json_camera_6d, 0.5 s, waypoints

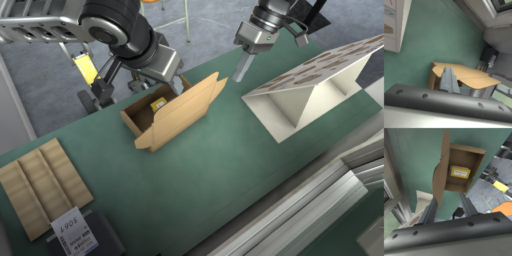R -55 -92 494, 22 24 95, -87 -39 30, 53. L 112 -128 586, -35 75 56, -60 28 -75, 0. Base. Camera 663, 11 -42 -90
{"right": {"position": [-0.055, -0.092, 0.494], "rotation": [-0.441, 0.889, -0.124, -0.871, -0.391, 0.298], "gripper": 0.053}, "left": {"position": [0.112, -0.128, 0.586], "rotation": [0.719, 0.596, -0.359, -0.603, 0.276, -0.749], "gripper": 0.000}, "base": [0.000, 0.000, 0.000]}

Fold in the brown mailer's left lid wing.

{"right": {"position": [-0.038, -0.077, 0.483], "rotation": [-0.664, 0.736, 0.131, -0.678, -0.666, 0.311], "gripper": 0.051}, "left": {"position": [0.104, -0.109, 0.623], "rotation": [0.719, 0.594, -0.361, -0.603, 0.276, -0.748], "gripper": 0.000}, "base": [0.000, 0.000, 0.000]}
